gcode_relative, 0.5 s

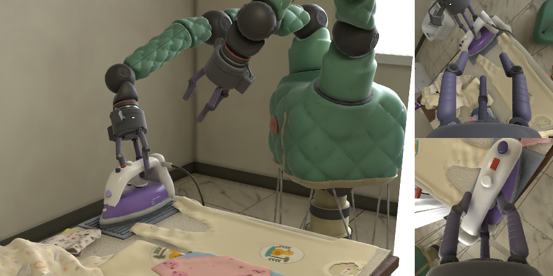R 621 307 110, -12 57 -81, 98 20 0, 49. L 489 420 285, 37 -48 -80, -86 -49 -11, 62. Camera 740 1792 585, -18 -95 -26, -98 19 1

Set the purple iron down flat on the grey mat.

T1 G91 G1 X0.4 Y0.3 Z-0.8 A0.1 B-0.2 C0.0 S65.9
T2 G91 G1 X-0.1 Y0.0 Z0.0
